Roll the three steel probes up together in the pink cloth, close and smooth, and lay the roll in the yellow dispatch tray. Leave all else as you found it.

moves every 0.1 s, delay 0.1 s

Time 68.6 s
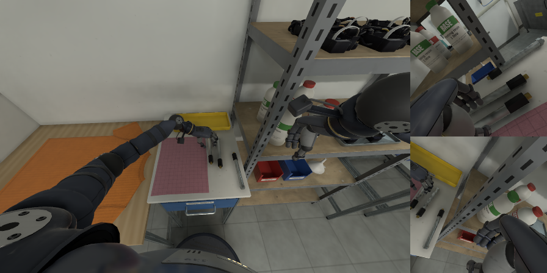C549 R562583301497599486520514597031t515524624i521570625m504570625r488571622l472572609e630555255 L506654359528596497404528495032t515477624i521430625m504429625r488429622l473427609e419608302

L499511500t500496499m500501500
L499512500t501489498i500506499m500502500
L499511501t500498500i500502500m500500501
L500506500t500494499i500504499m500502500
Lt499507501i500497500m500501500
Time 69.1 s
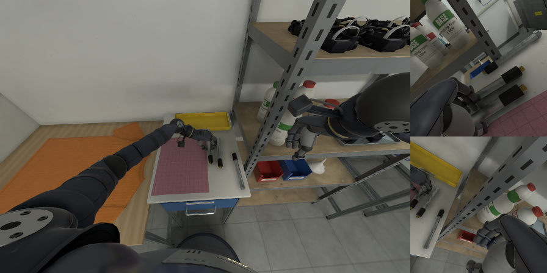C549 R562583301497599486520514597031t515524624i521570625m504570625r488571622l472572609e630555255 L506659360528596497404528495020t516468623i521435625m504431625r488431622l473429609e421610302

Lt499508502
L500502500t499510502
L500503500500500502500t499503502i500503501m500504500r500504500l500504500
L499503500500500508500t499500501m500505500r500505500l500505500
L499503500499500515500t499499501i500505500m500505500r500505500l500505500
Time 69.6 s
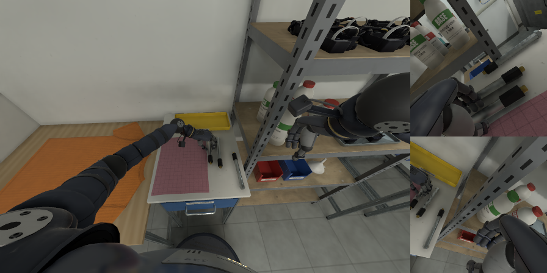C549 R562583302497599486520514597031t515524624i521570625m504570625r488571622l472572609e631555255 L506659360523597497403523495018t515468624i521435626m504435625r488434622l472432609e421609303

L499503501499500515500t500499501i500507500m499500500r500505500l500505500
L499502500499500512500t500501500i500503499m500501499r500507500l500507500
L498502500499500507500t500493498i500507498m500504499r500503499l500507500
L497502500t501485496i500510497m500506499r500503499
Lt501483495i499510497m500506499r500503499
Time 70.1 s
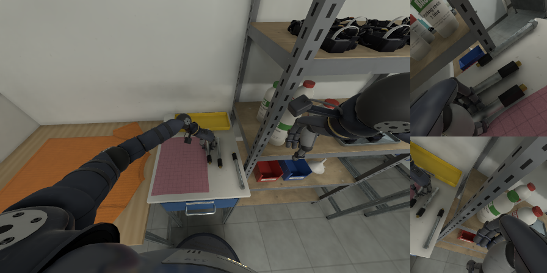C549 R562583301497599486520514597031t515524624i521570625m504570625r488571622l472572609e630555255 L505659360506600496400505495014t516468624i521438626m504438625r487439622l472441609e424604307

Li499510497r500502499
Lt501483494l500501500
hold
L499500499
L499496499
L499487497
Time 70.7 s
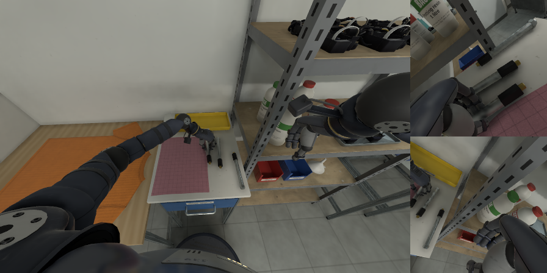C549 R562583301497599486520514597031t515524624i521570625m504570625r488571622l472572609e630555255 L504659359505600496400505495014t516467624i521438626m504438625r487439621l472443609e423604307

L500477495e490490503
L500472493500499500500
L499472492500498500500
L496479492500494500500
L492488493500489500500
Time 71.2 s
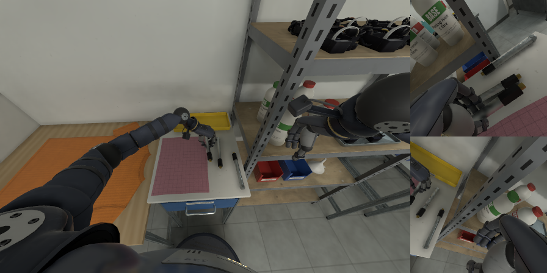C549 R562583301497599486520514597031t515524624i521570625m504570625r488571622l472572609e630555255 L504646356505600496401505490014t516467624i521438626m504438625r487439621l472443609e416600307

L489495493500485500500
L487499493500483500500
L486501493500482500500
L486502493500482500500
L486502493500481499500
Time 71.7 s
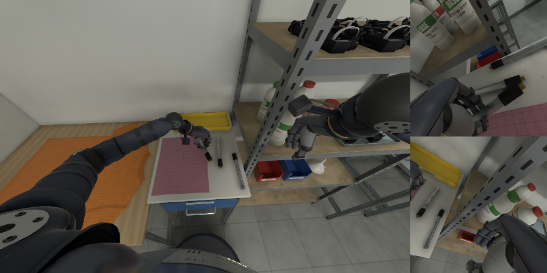C549 R562583301497599486520514597031t515524624i521570625m504570625r488571622l472572609e631555255 L497646352506600498409505460014t516467624i521438626m504438625r487439621l472443609e405600300

L486502493500481499500
L486502493499481500500
L486502493499481500500
L486503493500481500500
L485503493500481501500
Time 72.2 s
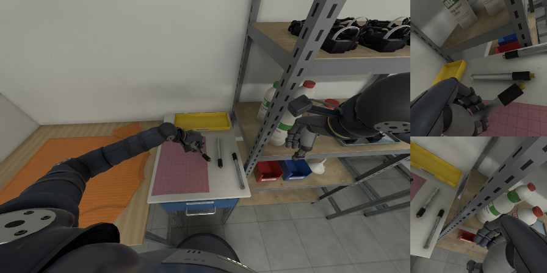C549 R562583301497599486520514597031t515524624i521570625m504570625r488571622l472572609e631555255 L489647349507600501429506430014t516467624i521438626m504438625r487439621l472443609e398603292

L485502493500481501500
L486502493500480500500
L486503493500480500500
L486503493500481500500
L486502493500481500500e498505491
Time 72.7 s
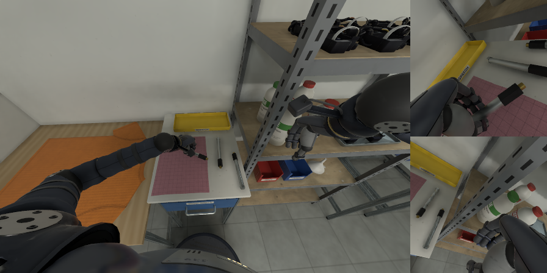C549 R562583301497599486520514597031t515524624i521570625m504570625r488571622l472572609e631555255 L481648345506600503459506409014t516467624i521438626m504438625r487439621l472443609e395607285

L486502493500481500500e499505493
L486503493500482500500
L487504494499482500500
L489509495499485501500
L493512496500490501500
